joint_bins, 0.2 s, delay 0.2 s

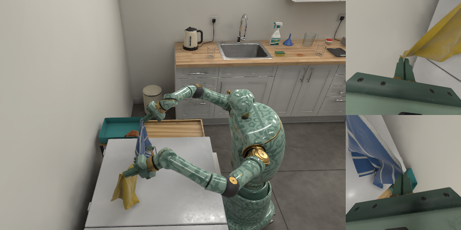R joints 131 5 -88 61 -139 93 -49, 724 -11 343, 76 1 -65, 64 -18 75, 2. L joints 130 50 -90 69 -123 63 -82, 768 395 362, 89 1 -46, -46 -1 -89, 2. Torso joints 183. Base. Camera 560 1096 1238, 0 -79 -61, -100 1 -1

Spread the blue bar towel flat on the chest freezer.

129 131 130 116 123 107 119 3 132 115 133 112 127 122 127 3 128 128 128 128
